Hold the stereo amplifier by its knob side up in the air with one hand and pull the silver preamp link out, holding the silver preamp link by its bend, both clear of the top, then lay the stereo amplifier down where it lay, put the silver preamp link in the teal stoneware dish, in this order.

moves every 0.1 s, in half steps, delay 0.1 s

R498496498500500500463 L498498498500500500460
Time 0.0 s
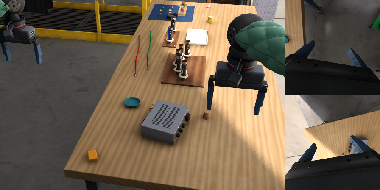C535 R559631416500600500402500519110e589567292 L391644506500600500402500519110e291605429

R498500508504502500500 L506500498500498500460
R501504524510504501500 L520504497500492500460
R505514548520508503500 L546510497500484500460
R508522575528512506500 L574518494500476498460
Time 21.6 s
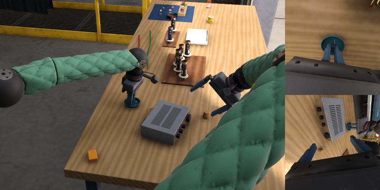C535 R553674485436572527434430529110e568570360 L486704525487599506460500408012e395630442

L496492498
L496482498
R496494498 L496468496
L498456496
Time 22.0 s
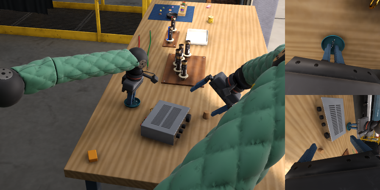C535 R553674485436572527434430529110e568570360 L486702525486599506460500408013e394629442

L498444496
L500432496500500500540
L500416496500500500540e539478484
L500412494500500500540e541472482
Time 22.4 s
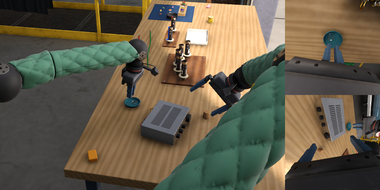C535 R553674485436572527434430529110e568570360 L486691525486599506460500408019e394622441

L500406496500500500540
L500424496500500500540
L500446496500500500540
L498470496
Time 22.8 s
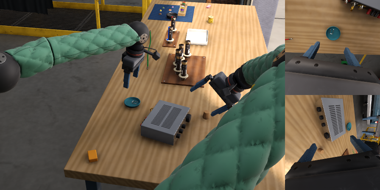C535 R553674485436572528434430529110e568570360 L487674525486599506460500408101e396614440

L496486498
R498496498 L496494498
hold
hold
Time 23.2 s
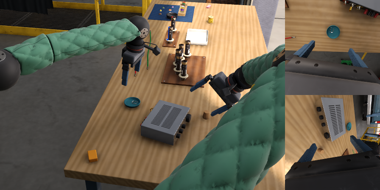C535 R553674485436572527434430529110e568570360 L487672525486599506460500408110e396614439

hold
hold
L496496496
hold
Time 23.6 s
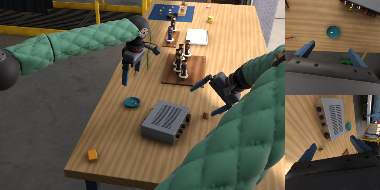C535 R553674485436572528434430529110e568570360 L487672525486599506460500408110e396614439

hold
hold
hold
hold
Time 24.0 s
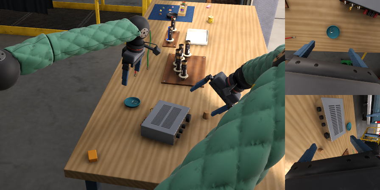C535 R553674485436572527434430529110e568570360 L487672525486599506460500408110e396614439

done
